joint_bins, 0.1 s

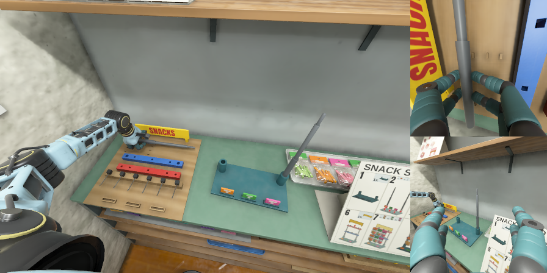R joints 54 138 -88 127 28 59 142, 331 -378 383, 74 67 -5, 67 -74 0, 112, tips 19 -66 131, 19 66 131, -19 66 131, -19 -66 131. L joints 36 59 -44 64 67 -59 6, 534 514 37, 28 5 -96, -95 -14 -29, 15, tips 19 -6 123, 19 -36 131, -19 -35 131, -19 -5 120. Torso joints 782. Base. Head 20 46. Camera 128 28 663, 65 24 -72, 34 -94 0

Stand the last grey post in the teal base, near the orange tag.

128 128 128 128 128 128 128 255 128 128 128 128 128 128 128 128 128 128 128 128 126 141 132 146 133 121 135 0 127 127 127 128 130 128 128 130 127 128 126 127 128 128 128 128 128 128
